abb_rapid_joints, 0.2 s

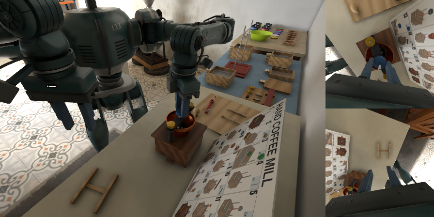R joints 108 27 -89 83 -75 102 87, 496 -118 273, 0 -1 -100, -50 -86 1, 40. L joints 97 39 -87 100 97 -97 -35, 459 159 190, 0 0 -100, 99 -11 0, 34. Torso joints 354. Base. Camera 804 -62 512, -72 32 -62, 42 91 -2
T_ROB_R: MoveAbsJ [108.0,27.1,-89.0,82.6,-75.1,101.5,87.2], vmax, fine, tool0;
T_ROB_R: g_MoveTo 39.6;
T_ROB_L: MoveAbsJ [97.0,39.4,-86.7,100.3,96.7,-96.8,-35.1], vmax, fine, tool0;
T_ROB_L: g_MoveTo 34.0;
Set_torso [354.2];
Set_base [0.0,0.0,0.0];

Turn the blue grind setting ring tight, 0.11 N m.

T_ROB_R: MoveAbsJ [108.1,27.0,-88.9,82.2,-75.1,101.6,87.1], vmax, fine, tool0;
T_ROB_L: MoveAbsJ [97.1,39.2,-87.3,100.0,97.0,-96.6,-64.0], vmax, fine, tool0;
T_ROB_L: g_MoveTo 24.7;
Set_torso [352.9];
Set_base [0.0,-0.1,0.0];
